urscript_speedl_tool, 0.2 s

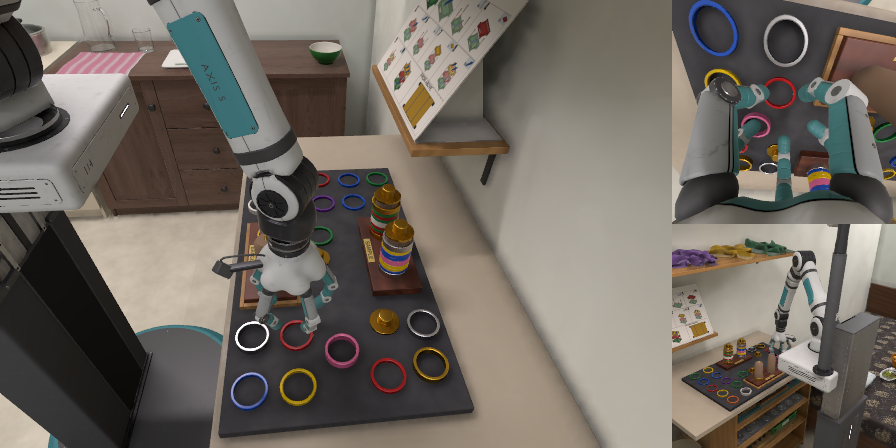R -57 544 392, 0 100 1, 64 0 77, 65, tips 0 -41 147, 38 -13 146, 24 33 146, -24 33 146, -39 -12 147. Base. Camera 1464, 2 67 74, 100 -3 0

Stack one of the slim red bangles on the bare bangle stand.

speedl(in_tool([-0.029, -0.018, 0.105, -0.01, 0.00, 0.18]), a=5)
rq_move(149)
set_thumb([0.000, 0.000, 0.000])
set_index([0.000, 0.000, 0.000])
set_middle([0.000, 0.000, 0.000])
set_ring([0.000, 0.000, 0.000])
set_little([0.000, 0.000, 0.000])
set_base([0.000, 0.000, 0.00])
